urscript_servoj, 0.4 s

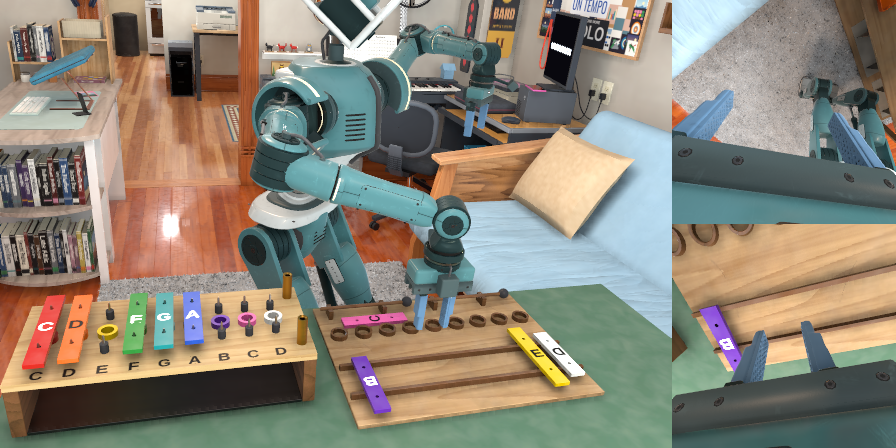R joints 94 61 -107 90 -87 78 74, 479 -368 119, -2 0 -100, 71 70 -2, 39. L joints 29 113 -16 128 115 -89 29, 283 387 294, 0 0 -100, 0 -100 0, 110. Torso joints 393. Base. Camera 755 -1245 704, -44 80 -41, 86 51 6
servoj([1.6493, 1.0606, -1.8730, 1.5713, -1.5210, 1.3576, 1.2884]) # right
rq_move(164) # right
servoj([0.5040, 1.9671, -0.2726, 2.2358, 2.0022, -1.5563, 0.5086]) # left
rq_move(0) # left
set_torso([0.393])
set_base([0.000, 0.000, 0.0000])

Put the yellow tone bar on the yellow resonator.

servoj([1.5424, 0.7585, -1.8403, 1.2500, -1.4936, 1.2941, 1.2742]) # right
servoj([0.5044, 1.9676, -0.2734, 2.2360, 2.0026, -1.5559, 0.5084]) # left
